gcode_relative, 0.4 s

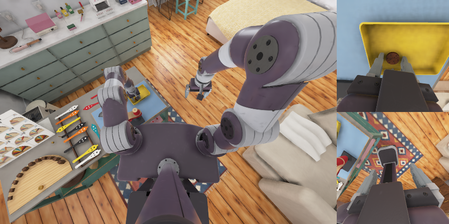R 319 -144 1221, 0 0 -100, 0 -100 0, 94. L 488 307 852, 1 0 -100, 49 -87 1, 50. Base. Camera -1 2 1777, 36 1 -93, 2 -100 0

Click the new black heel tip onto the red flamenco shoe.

T2 G91 G1 X0.4 Y0.1 Z14.4 A0.0 B0.0 C0.0 S48.8
